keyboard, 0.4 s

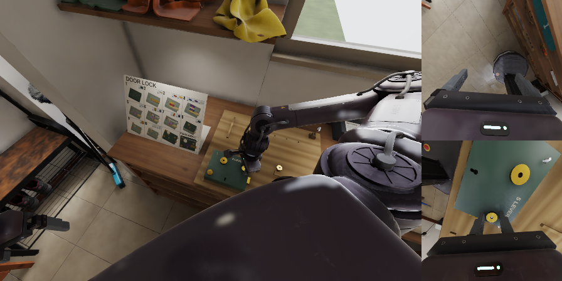R 147 626 284, 0 100 0, -21 0 98, 32. L -409 434 13, 0 100 0, 86 0 50, 110. Base. Head -30 56. Camera 698, 0 83 56, 100 0 0

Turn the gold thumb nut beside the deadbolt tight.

R> q25 x17
